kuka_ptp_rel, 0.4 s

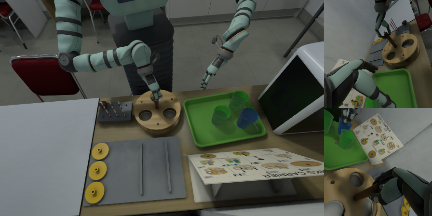R joints 38 31 -60 114 44 -105 102, 404 -56 175, 0 -1 -100, 100 9 0, 17, tips 12 25 104, 20 54 105, 5 53 104. L joints 34 60 -45 107 91 -60 -3, 433 197 203, 0 0 -100, -49 87 0, 81, tips 13 10 103, 18 -89 104, 3 -89 105. Torso joints 343. Base. Camera 829 -149 756, -51 14 -85, 33 94 -4

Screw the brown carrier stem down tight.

R: PTP_REL {A1 10.43, A2 14.33, A3 -8.60, A4 -2.61, A5 11.35, A6 44.60, A7 -54.37}
R: GRIP(24.6)
R: SET_thumb({thumb_x 0.0, thumb_y -4.9, thumb_z 0.2})
R: SET_index({index_x -0.1, index_y 4.5, index_z 0.0})
R: SET_middle({middle_x -0.1, middle_y 5.1, middle_z 0.4})
